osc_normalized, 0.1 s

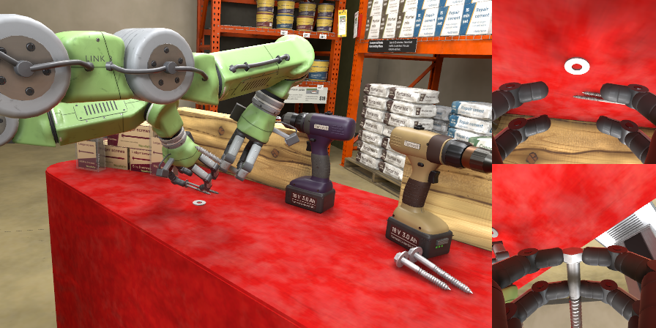R 622 -118 148, -27 33 -90, -72 -70 -4, 13, tips 18 -15 129, 18 14 129, -18 11 129, -18 -10 129. L 699 77 61, 55 12 -82, -26 97 -3, 46, tips 18 31 131, 18 -31 131, -18 -31 131, -18 31 131. Camera 76 -680 382, 70 66 -26, 70 -72 5

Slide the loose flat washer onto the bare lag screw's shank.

[0.000, 0.000, 0.000, 0.000, 0.000, 0.000, 1.00, 0.000, 0.000, 0.000, 0.000, 0.000, 0.000, 0.000, 0.000, 0.000, 0.000, 0.000, 0.000, 0.003, 0.000, -0.004, 0.002, 0.008, -0.004, 0.27, 0.000, 0.000, 0.000, 0.000, 0.000, 0.000, 0.000, 0.000, 0.000, 0.000, 0.000, 0.000]
